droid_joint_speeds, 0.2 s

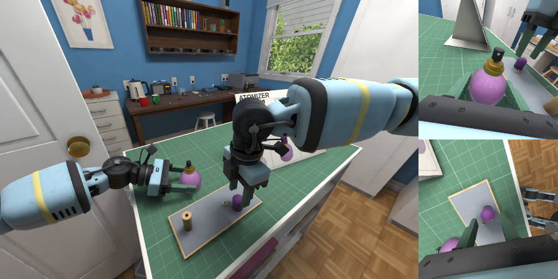R joints 154 35 -108 111 -69 81 148, 473 -139 66, 0 0 -100, -97 -22 0, 46. L joints 118 33 -94 87 -24 36 -79, 581 -17 33, 0 -95 -30, -100 0 1, 70. Torso joints 267. Base. Camera 244 -16 372, 85 -16 -50, -18 -98 0

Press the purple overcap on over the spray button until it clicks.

[-0.17, -0.01, -0.10, 0.07, -0.21, -0.17, 0.07, 0.58, 0.00, 0.00, 0.00, 0.00, 0.00, 0.00, 0.00, 0.45, 0.000, 0.000, 0.000, 0.00]
